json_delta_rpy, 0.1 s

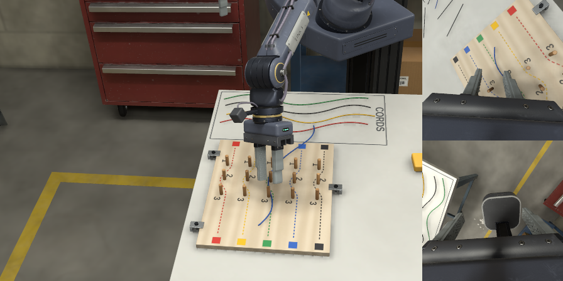R 439 77 1056, 0 0 -100, 0 -100 0, 110. L 587 674 952, 23 45 -86, 30 -88 -38, 40. Camera 1081 1672 1973, -27 -73 -63, -91 41 -8

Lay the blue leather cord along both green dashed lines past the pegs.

{"right": {"position": {"x": 0.0, "y": -0.1, "z": 0.0}}, "left": {"position": {"x": -21.4, "y": -1.8, "z": 8.3}, "rotation": {"roll": -2.9, "pitch": 0.2, "yaw": 4.7}}}
